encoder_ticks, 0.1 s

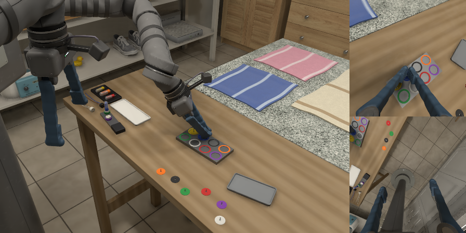R joints 106 37 -83 120 -112 121 -146, 399 -115 1108, 0 0 -100, 16 -99 0, 124. L joints 83 39 -101 101 -157 86 -117, 637 201 877, 51 13 -85, 25 -97 0, 1. Camera 736 -574 1487, -20 79 -58, 97 25 0
3249,2474,1102,3409,769,3423,386,124,2991,2487,901,3202,264,3027,718,1

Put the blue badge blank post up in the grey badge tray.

3249,2474,1102,3409,769,3423,386,124,3004,2486,904,3205,273,3036,710,0
